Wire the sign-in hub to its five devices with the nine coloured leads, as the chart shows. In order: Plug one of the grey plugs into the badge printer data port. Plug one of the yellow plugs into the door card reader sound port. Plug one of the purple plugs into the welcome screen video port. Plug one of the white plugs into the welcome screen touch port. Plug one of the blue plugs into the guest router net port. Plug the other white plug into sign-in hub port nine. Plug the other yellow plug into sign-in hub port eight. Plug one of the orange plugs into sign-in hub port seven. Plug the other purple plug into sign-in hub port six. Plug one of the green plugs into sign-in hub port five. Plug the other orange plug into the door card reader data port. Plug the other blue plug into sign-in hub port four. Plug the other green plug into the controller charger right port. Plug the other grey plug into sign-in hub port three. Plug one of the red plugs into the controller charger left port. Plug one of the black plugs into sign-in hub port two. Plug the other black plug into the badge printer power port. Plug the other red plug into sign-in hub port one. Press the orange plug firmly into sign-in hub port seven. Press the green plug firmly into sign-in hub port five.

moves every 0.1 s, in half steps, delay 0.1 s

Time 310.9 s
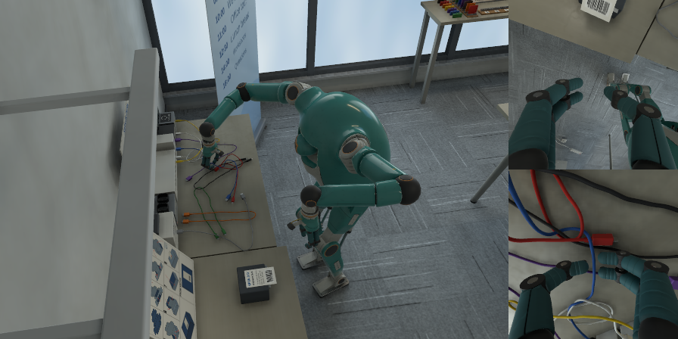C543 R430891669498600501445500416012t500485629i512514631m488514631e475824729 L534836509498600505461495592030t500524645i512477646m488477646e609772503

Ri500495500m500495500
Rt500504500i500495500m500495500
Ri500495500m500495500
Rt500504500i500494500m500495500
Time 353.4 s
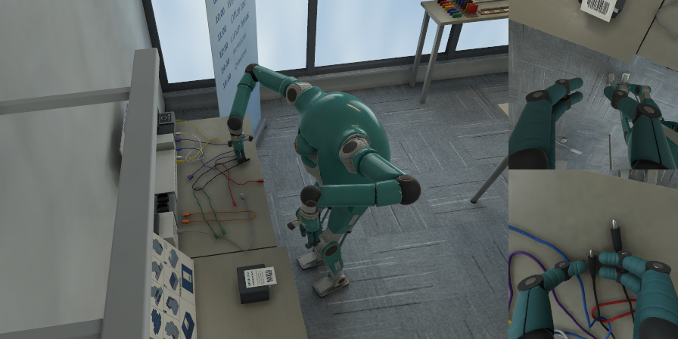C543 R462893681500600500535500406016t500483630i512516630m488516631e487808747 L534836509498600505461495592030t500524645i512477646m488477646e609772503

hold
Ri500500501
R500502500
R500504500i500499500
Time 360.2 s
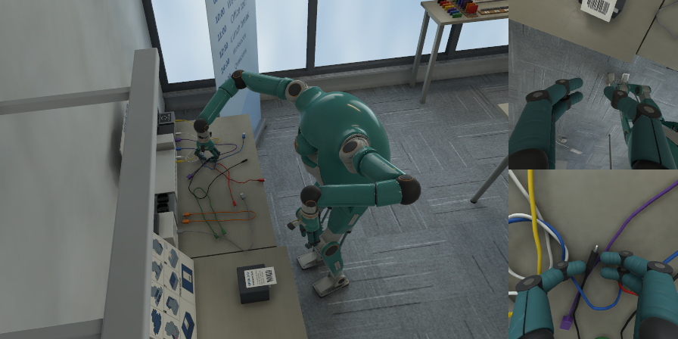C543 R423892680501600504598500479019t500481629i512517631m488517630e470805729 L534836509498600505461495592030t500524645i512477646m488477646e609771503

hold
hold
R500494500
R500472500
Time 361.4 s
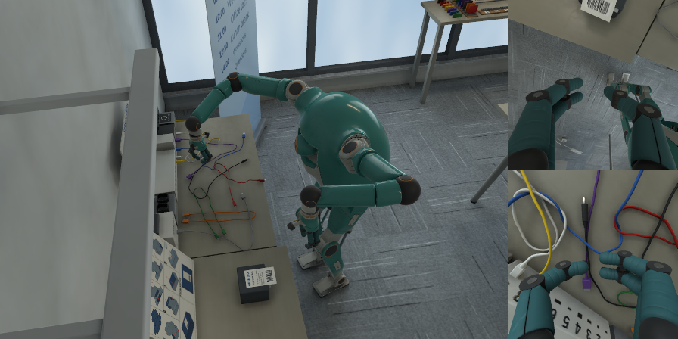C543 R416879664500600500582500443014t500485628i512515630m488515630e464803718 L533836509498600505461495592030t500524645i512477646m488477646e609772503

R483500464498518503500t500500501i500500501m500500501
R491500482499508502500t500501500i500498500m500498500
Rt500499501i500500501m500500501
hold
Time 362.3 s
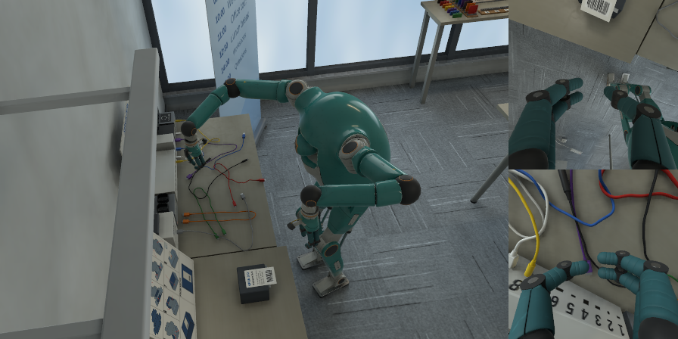C543 R411879654498600499575501434011t500485629i512514631m488514630e461806710 L534836509498600505461495592030t500524645i512477646m488477646e609772503

R474526450503448509500
R481538465503454509500
R486546481502468508500
R493546493499484504500
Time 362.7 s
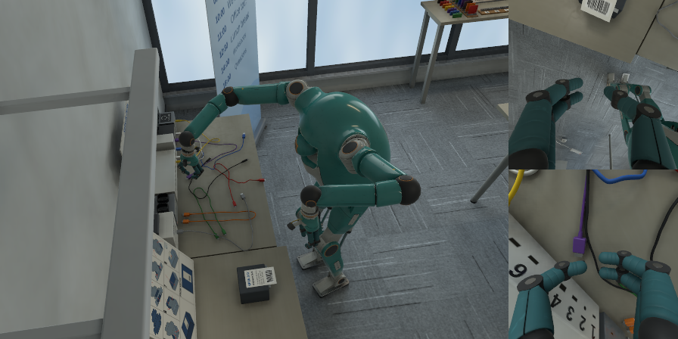C543 R405885644491600500593508464015t500483629i512515631m488515630e459810699 L534836509498600505461495592030t500524645i512477646m488477646e609772503

R495538497t500505500i500496500m500496500e500514486
R497520498t500506500i500495500m500495500
R499506502t500505501i500495500
Rt500503500i500495500m500495500
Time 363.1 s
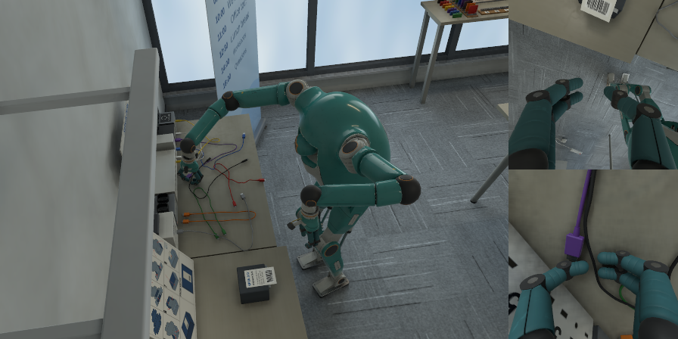C543 R404893643489599499595510471009t500487629i512512630m488513630e459814697 L533836509498600505461495592030t500524645i512477646m488477646e609771503

Rt500503500i500496500m500495500
Rt500503500i500496500m500495500
Rt500504500i500496500m500495500
Rt500504500i500496501m500495500
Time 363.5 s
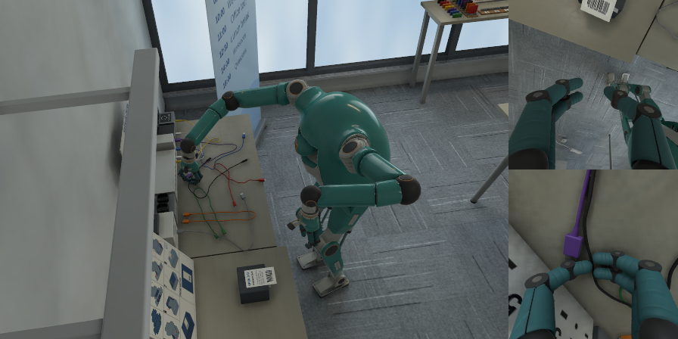C543 R404893643489599499595510470000t500491629i512507630m488507630e459814697 L534836509498600505461495592030t500524645i512477646m488477646e609772503

Rt500504500i500496501m500495500
Rt500500499i500495500m500495500
Rt500502498i500499499m500498499
Rt500504497i500498498m500497498
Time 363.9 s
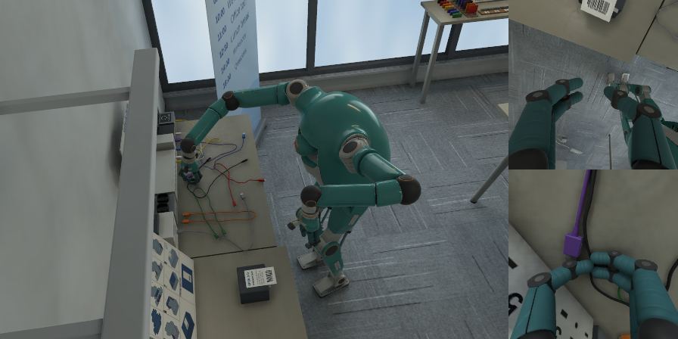C543 R404893643489599499595510470000t500491631i512504631m488504632e459814697 L534836509498600505461495592030t500524645i512477646m488477646e609772503

Rm500498498
R500502500t500504498
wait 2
R502500497501498498500
R512490486499490497500
R522478472499480494500
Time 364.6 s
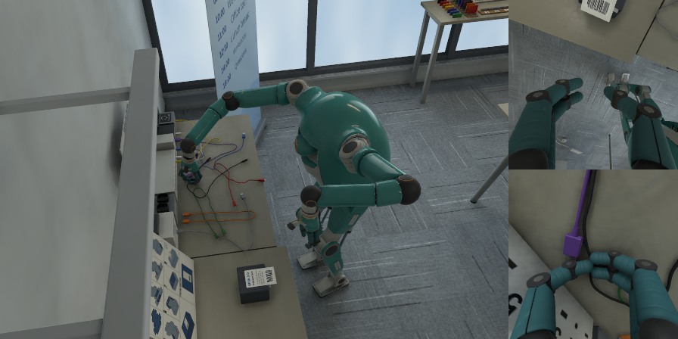C543 R404893643489599499595510471000t500492630i512504631m488504631e459814697 L534836509498600505461495592030t500524645i512477646m488477646e609772503

R528472456498476492500
R533478442498476489500
R532484437499478487500
R528486435500482490500
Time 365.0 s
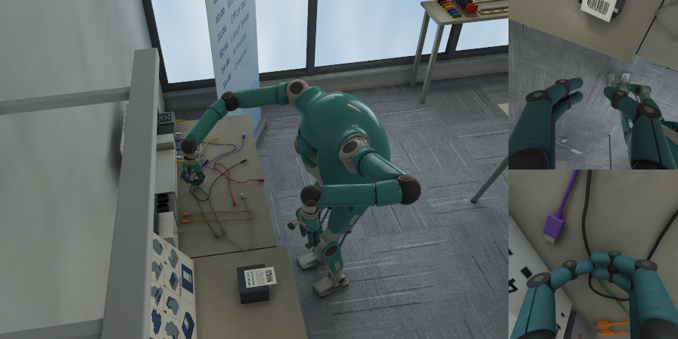C543 R410888634495600497599504487000t500492630i512504631m488504631e459812693 L534836509498600505461495592030t500524645i512477646m488477646e609772503

R528488432499484494500
R528494435498486499500
R532498437500486500500e501498460
R537504440500484500500e503498461
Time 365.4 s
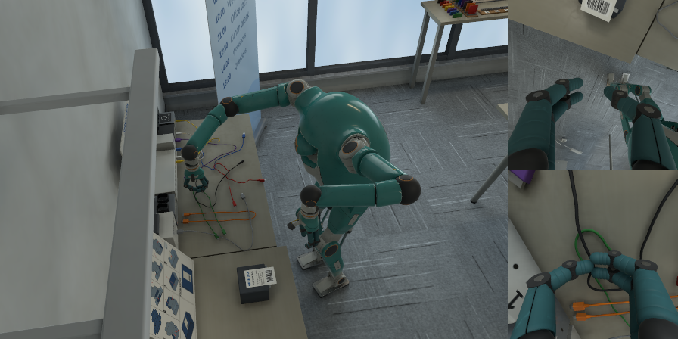C543 R417886619500600496600500500000t500492630i512504631m488504631e458813683 L534836509498600505461495592030t500524645i512477646m488477646e609772503

R533506452500486500500
R524506465500490500500
R514506483500494500500
R503502495
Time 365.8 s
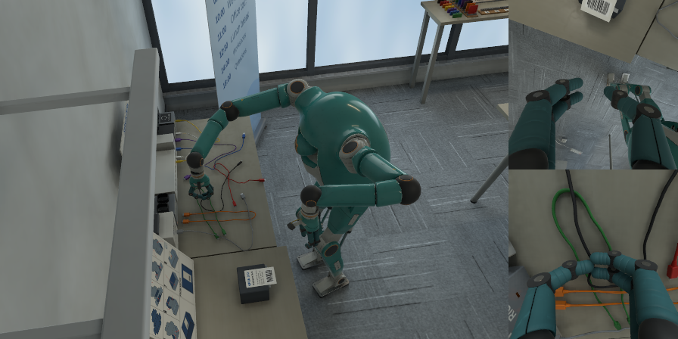C543 R424887609500600497600500510000t500492630i512504631m488504631e459813675 L534836509498600505461495592030t500524645i512477646m488477646e609771503

hold
hold
hold
hold
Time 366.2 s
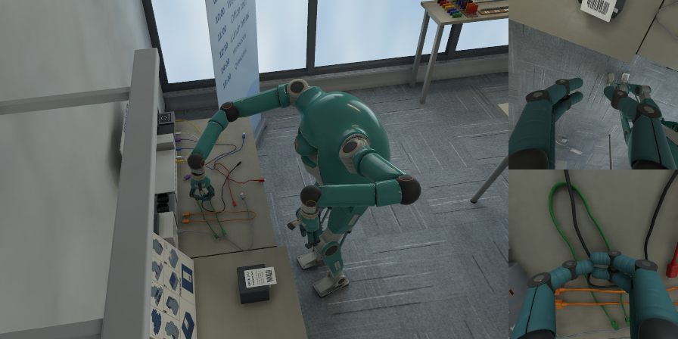C543 R424887608500600497599500511000t500492630i512504631m488504631e459814675 L533836509498600505461495592030t500524645i512477646m488477646e609771503

hold
hold
hold
hold
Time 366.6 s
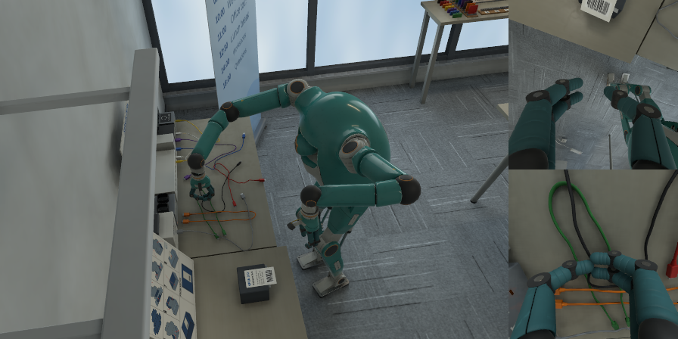C543 R424887608500600497599500511000t500492630i512504631m488504631e459814675 L534836509498600505461495592030t500524645i512477646m488477646e609771503

hold
hold
hold
hold
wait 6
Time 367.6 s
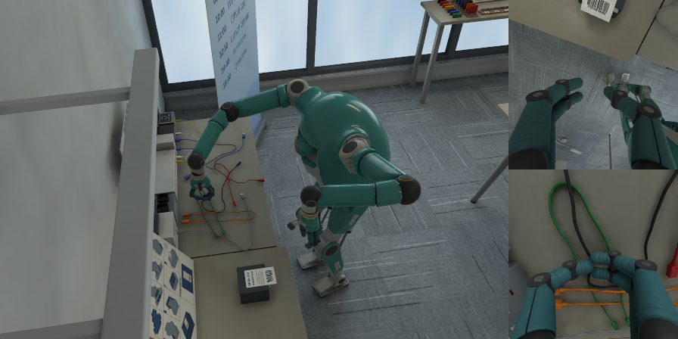C543 R424887608500600497599500511000t500492630i512504631m488504631e459814675 L534836509498600505461495592030t500524645i512477646m488477646e609771503

hold
hold
hold
hold
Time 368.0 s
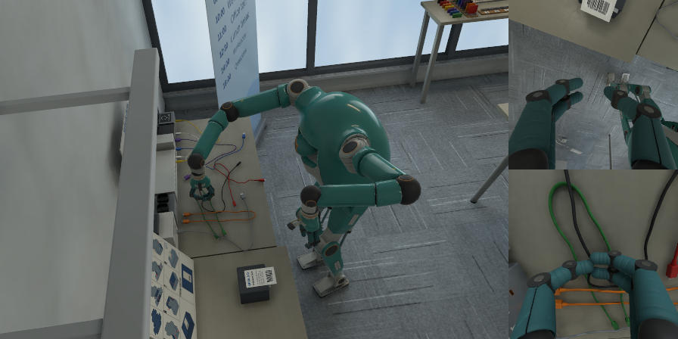C543 R424887608500600497599500511000t500492630i512504631m488504631e459814675 L534836509498600505461495592030t500524645i512477646m488477646e609771503

hold
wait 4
R503512499
R504522501
Rt500500499i500502500m500502499
